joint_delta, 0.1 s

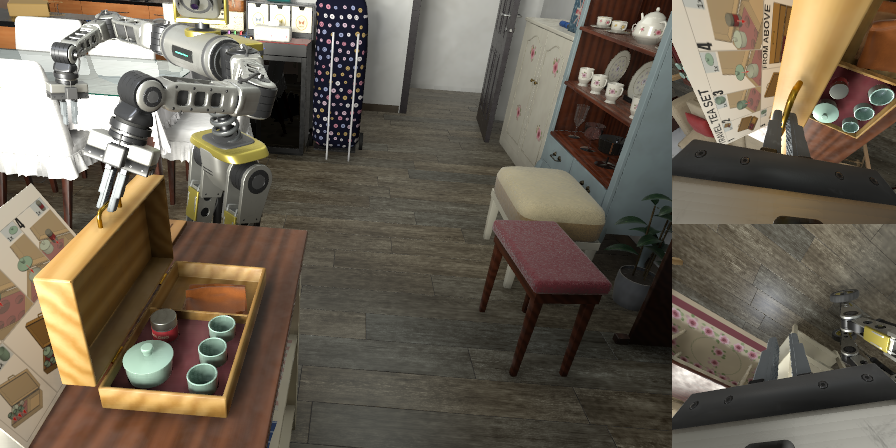R joints 102 81 -111 125 -98 77 -45, 352 -331 182, 10 0 -99, -99 0 -10, 16. L joints 87 64 -72 57 -96 78 38, 558 542 298, 42 0 -91, -66 69 -31, 8. Torso joints 475. Base. Camera 828 1392 726, -62 -62 -48, -73 68 6

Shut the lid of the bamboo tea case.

R500498500500500501502500 L495552503510504515462499 B500500500
